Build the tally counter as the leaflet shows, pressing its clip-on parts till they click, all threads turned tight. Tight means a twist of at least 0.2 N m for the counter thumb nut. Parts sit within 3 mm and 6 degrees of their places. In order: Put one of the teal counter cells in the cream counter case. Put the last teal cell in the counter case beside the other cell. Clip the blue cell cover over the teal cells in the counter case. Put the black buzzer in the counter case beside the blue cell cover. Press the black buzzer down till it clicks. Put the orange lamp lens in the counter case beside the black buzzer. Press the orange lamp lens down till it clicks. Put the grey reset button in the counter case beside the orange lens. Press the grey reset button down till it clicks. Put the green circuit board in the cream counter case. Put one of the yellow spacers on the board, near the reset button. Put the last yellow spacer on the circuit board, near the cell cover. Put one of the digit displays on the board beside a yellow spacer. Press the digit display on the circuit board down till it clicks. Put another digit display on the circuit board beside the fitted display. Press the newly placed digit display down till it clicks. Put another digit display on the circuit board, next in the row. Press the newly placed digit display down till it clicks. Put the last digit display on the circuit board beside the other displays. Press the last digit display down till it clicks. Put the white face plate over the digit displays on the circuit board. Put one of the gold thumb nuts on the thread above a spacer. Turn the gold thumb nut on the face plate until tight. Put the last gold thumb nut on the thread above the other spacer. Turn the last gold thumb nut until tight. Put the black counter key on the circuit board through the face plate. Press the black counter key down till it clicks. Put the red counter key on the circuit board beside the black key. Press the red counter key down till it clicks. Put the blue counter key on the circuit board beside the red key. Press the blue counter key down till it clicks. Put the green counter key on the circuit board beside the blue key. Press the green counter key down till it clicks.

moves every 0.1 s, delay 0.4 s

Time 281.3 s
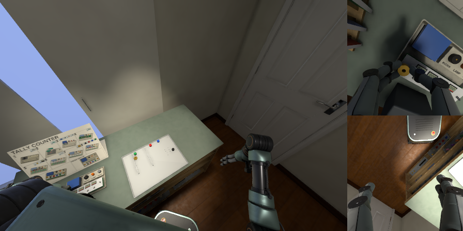C546 R586662312500600500403500523126t500425646i512574647m488574647e571630238 L339706281500600500553500585015t500516645i512485646m488483646e370586242 E514546

L501499498500556500500
L501499498500559500500
L501498498500559500500
L500499498500558500500
L500499498500558500500
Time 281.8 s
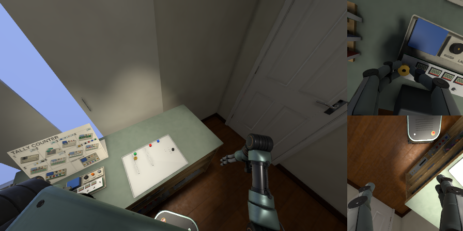C546 R586662312500600500403500523126t500425646i512574647m488574647e570630238 L339706281500600499583500556015t500516645i512485646m488483646e371586242 E514546

L500498498500560500500
L500498498500559500500
L499499498500559499500
L499498498500559499500
L499498498501560500500
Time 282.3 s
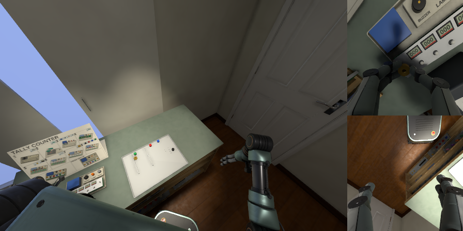C546 R586662312500600500403500523126t500425646i512574647m488574647e570630239 L339706281500600500590500457015t500516645i512486646m488483646e370586241 E514546

L499499499501559500500
L499498499500559500500
L499498499500559500500
L499499500500558500500
L499498500500558500500
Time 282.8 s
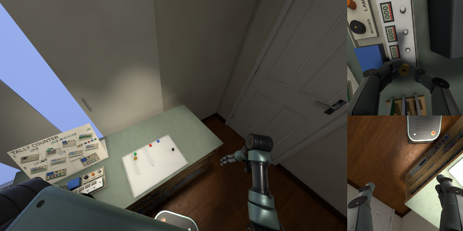C546 R586662312500600500403500523126t500425646i512574647m488574647e570630239 L339707280500600500509500400015t500516645i512485646m488483646e370586241 E514546

L499498500500559500500
L499498500500559500500
L500498500501560500500
L500498500501558500500
L500498500500560500500
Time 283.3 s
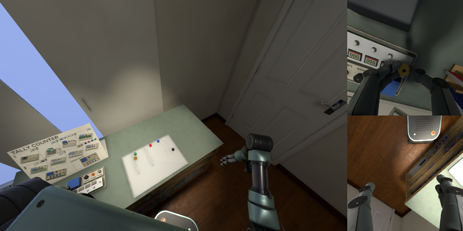C546 R586662312500600500403500523126t500425646i512574647m488574647e570630239 L339706280500600500419500442015t500516645i512485646m488483646e371586242 E514546

L501498500500559501500
L501498500500556501500
L501498500500536500500
hold
hold
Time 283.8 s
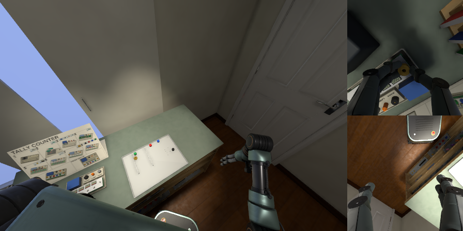C546 R586662312500600500403500523126t500425646i512574647m488574647e571630239 L338707280500600500409500541015t500516645i512485646m488483646e371586242 E514546

hold
Lt500494498i500504499m500505498
L502497499500499500500t500501500i500501500m500501500
L502497499500497500500t500502500i500499500m500499500
L502497499500491500500t500502500i500497500m500497500
L501497499501472500500t500503500i500496500m500496500
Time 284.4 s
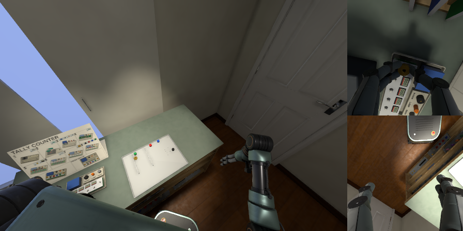C546 R586662312500600500403500523126t500425646i512574647m488574647e571630238 L339707281500600500434500575015t500516645i512485646m488483646e371586242 E514546

L501497499500452500500t500505500i500494500m500495500
L501498498500441500500i500494500
L500499498500440501500i500496500
L500499498500438501500
L501499498500438500500
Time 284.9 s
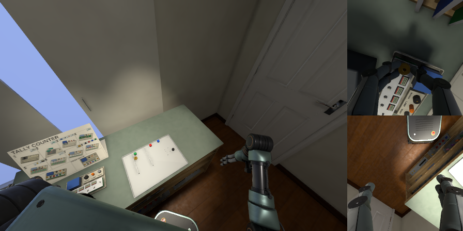C546 R586662312500600500403500523126t500425646i512574647m488574647e571630239 L339706281500600500421500562021t500520646i512482647m488480647e370585242 E514546

L502499498500440500500
L502499498500440500500
L501499499501441500500
L501499499501440500500
L501499499500442500500
